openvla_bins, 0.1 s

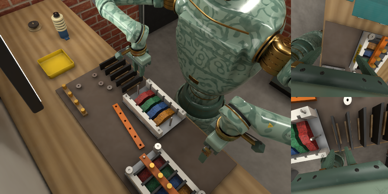R -30 -117 942, 0 57 82, -65 -62 43, 32. L 222 162 670, -1 57 82, -77 52 -37, 110. Base. Camera 1597, 1 -57 -82

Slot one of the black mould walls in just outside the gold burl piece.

128 128 128 128 128 128 74 128 128 128 128 128 128 255 128 128 128
